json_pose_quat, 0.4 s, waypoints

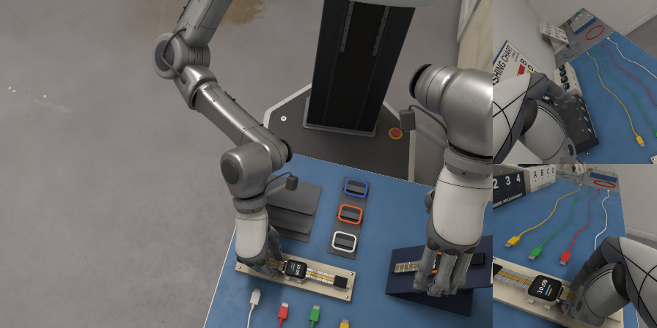R 638 -138 27, 6 41 -91, 99 -13 0, 6, tips 16 34 135, 17 65 135, 7 49 67, -11 46 60. L 691 79 371, 0 0 -100, -100 0 0, 104, tips 9 10 133, 25 -112 135, 6 -113 135, -11 -113 131. Camera 1021 -121 1155, -47 -9 -88, -17 99 -1
{"right": {"position": [0.638, -0.138, 0.027], "rotation": [0.137, -0.736, -0.644, -0.159], "gripper": 0.006, "thumb": [0.016, 0.034, 0.135], "index": [0.017, 0.065, 0.135], "middle": [0.007, 0.049, 0.067], "ring": [-0.011, 0.046, 0.060]}, "left": {"position": [0.691, 0.079, 0.371], "rotation": [0.000, 0.707, -0.707, -0.002], "gripper": 0.104, "thumb": [0.009, 0.010, 0.133], "index": [0.025, -0.112, 0.135], "middle": [0.006, -0.113, 0.135], "ring": [-0.011, -0.113, 0.131]}}

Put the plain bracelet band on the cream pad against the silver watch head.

{"right": {"position": [0.638, -0.142, 0.028], "rotation": [0.137, -0.741, -0.637, -0.160], "gripper": 0.000, "thumb": [0.017, 0.049, 0.129], "index": [0.019, 0.050, 0.130], "middle": [0.007, 0.049, 0.068], "ring": [-0.011, 0.046, 0.061]}, "left": {"position": [0.691, 0.080, 0.371], "rotation": [0.000, 0.707, -0.707, -0.001]}}
